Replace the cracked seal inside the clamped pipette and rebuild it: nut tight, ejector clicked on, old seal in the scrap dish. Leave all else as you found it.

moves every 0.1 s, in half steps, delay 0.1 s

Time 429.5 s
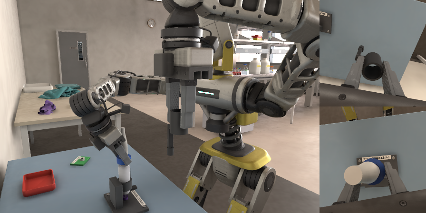C512 R473577412536587535570500428041e463525463 L508531349500600500549500413032e578489363

hold
hold
hold
R500500500500500500511
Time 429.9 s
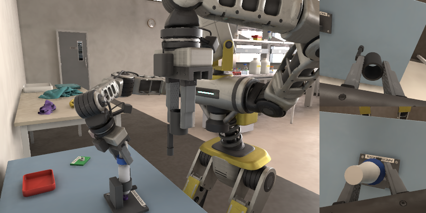C512 R473578412531587538578500437041e464525462 L508531349500600500549500413032e578489363

hold
hold
hold
R500486500500504500500
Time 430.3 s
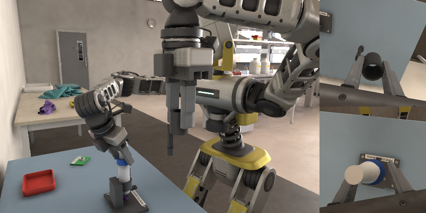C512 R473578412531587538578500437052e464525462 L508531349500600500549500413032e578489363

R500462500500508500500
R500456500491516509500
R501472498479528523500
R499490497469538535500
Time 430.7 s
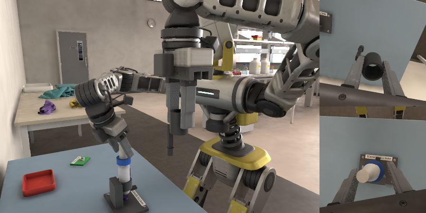C512 R473571412528592528569501428052e460519468 L508531349500600500549500413032e578489363

R499498497466540542500
R499502497471538542500
R498502499478532534500e494460539
R498502499486520522500
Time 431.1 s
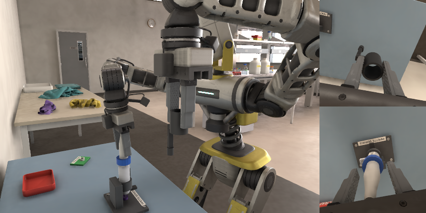C512 R472571411505600502547500412052e455511480 L508531349500600500549500413032e578489363

R500502500495508511500
R500502500499502502500
R500500500
hold
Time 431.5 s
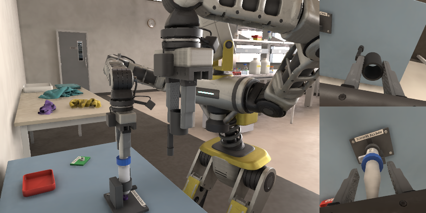C512 R472571411500600499543499410052e455509481 L508531349500600500549500413032e578489363

R500500500500500500466
R500500500
hold
hold
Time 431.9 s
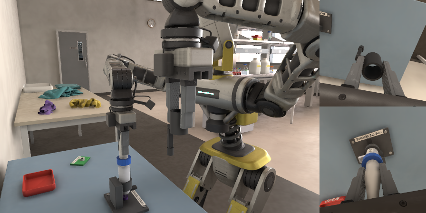C512 R472571411500600499543499410025e455509481 L508531349500600500549500413032e578489363

R500490500
R500470500
R500446500
R500428500
R502424516
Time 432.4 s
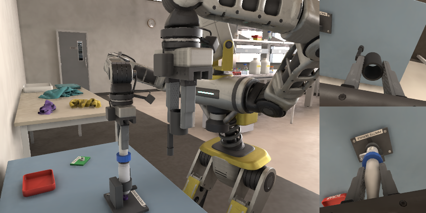C512 R472563411500600499544499410025e456505482 L508531349500600500549500413032e578489363

R506432542
R508468565
R510518577
R508562576e476518564
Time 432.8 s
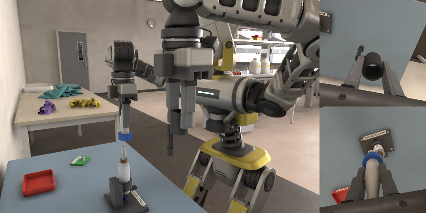C512 R473553421500600499544499410025e454502493 L508531349500600500549500413032e578489363

R508586567e478528554
R509598559e479538543
R507604558e480544541
R507606558e484544537
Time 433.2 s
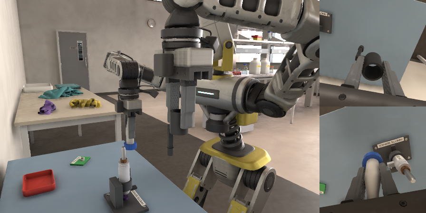C512 R475571435500600499543499410025e449509504 L508531349500600500549500413032e578489363

R508608556
R506600546
R503590532
R503574517
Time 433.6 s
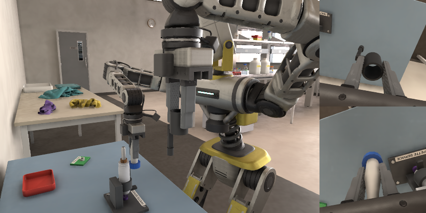C512 R476594446500600499543499410025e446520509 L508531349500600500549500413032e578489363

R502554505
R500536500
R500528500
R499520502
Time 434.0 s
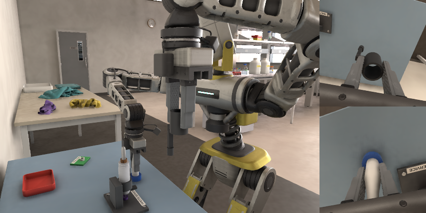C512 R476605447500600499543499410025e446525508 L508531349500600500549500413032e578489363

hold
hold
R500502500502500501519
hold
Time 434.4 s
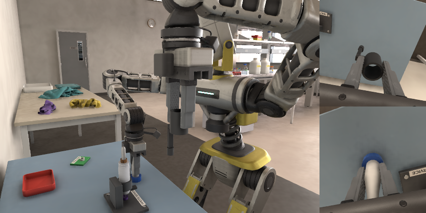C512 R476606448500600500543500410025e445525507 L508531349500600500549500413032e578489363

R500500500500500500500
hold
R501494498
R501474498
